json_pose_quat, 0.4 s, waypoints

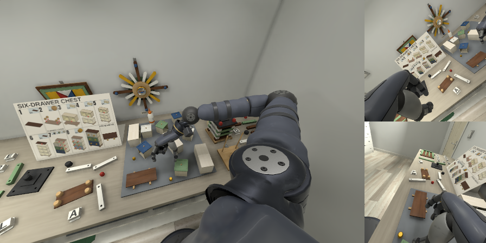R 364 -210 110, -23 29 -93, 69 72 5, 48, tips 15 4 124, 15 90 126, 7 44 74, -10 40 66, -21 39 60. L 418 247 366, 1 0 -100, -82 57 -1, 6, tips 15 -32 124, 16 -62 125, 6 -44 74, -10 -40 66, -21 -39 60. Base. Head -46 42. Camera 109 -60 581, 52 -53 -66, -71 -70 0
{"right": {"position": [0.364, -0.210, 0.110], "rotation": [0.165, -0.363, -0.912, -0.094], "gripper": 0.048, "thumb": [0.015, 0.004, 0.124], "index": [0.015, 0.090, 0.126], "middle": [0.007, 0.044, 0.074], "ring": [-0.010, 0.040, 0.066], "little": [-0.021, 0.039, 0.060]}, "left": {"position": [0.418, 0.247, 0.366], "rotation": [0.002, -0.461, 0.887, -0.002], "gripper": 0.006, "thumb": [0.015, -0.032, 0.124], "index": [0.016, -0.062, 0.125], "middle": [0.006, -0.044, 0.074], "ring": [-0.010, -0.040, 0.066], "little": [-0.021, -0.039, 0.060]}, "base": [0.000, 0.000, 0.000], "head": [-0.795, 0.726]}

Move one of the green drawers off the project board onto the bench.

{"right": {"position": [0.329, -0.280, 0.118], "rotation": [0.216, -0.396, -0.886, -0.110], "thumb": [0.014, 0.004, 0.124]}, "left": {"rotation": [0.003, -0.461, 0.887, -0.002], "thumb": [0.015, -0.031, 0.124], "index": [0.015, -0.063, 0.125]}}
